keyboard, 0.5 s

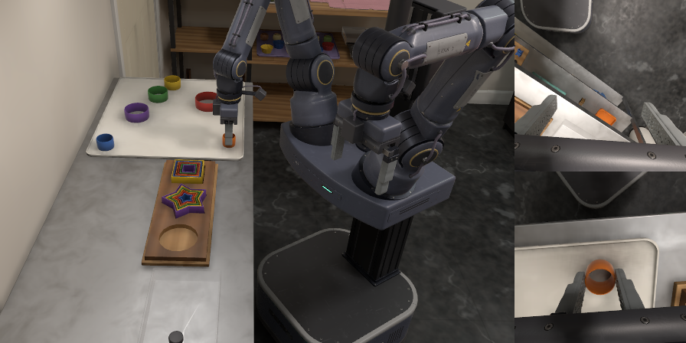R -47 801 1244, 0 100 0, 2 0 -100, 37. L 208 542 747, 0 100 0, 54 0 -84, 110. Base. Camera 833, 3 60 80, 100 -4 0

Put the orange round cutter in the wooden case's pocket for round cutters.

R> r35 s4 x6
